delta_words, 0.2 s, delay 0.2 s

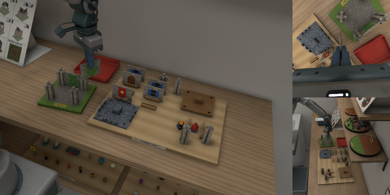R -149 514 802, 4 100 3, -65 0 76, 3. Camera 685, 6 63 78, 100 -9 0

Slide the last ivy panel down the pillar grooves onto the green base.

R left 61 up 2 away 9 tipaway 1 ccw 17 close 3
